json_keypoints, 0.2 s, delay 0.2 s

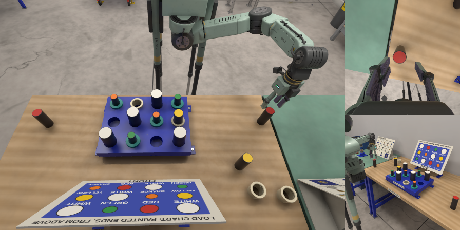R 612 370 140, -1 -1 -100, 26 -96 1, 62. Base. Camera 1078 -81 770, -54 3 -84, 2 100 3
{"arm": {"points": [612.6, 371.2, 260.3, 601.3, 409.2, 139.9, 622.7, 330.4, 140.7]}, "base": [0.0, 0.0, 0.000]}

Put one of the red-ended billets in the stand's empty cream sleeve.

{"arm": {"points": [619.6, 380.9, 258.8, 608.9, 420.2, 138.8, 630.3, 341.4, 138.8]}}
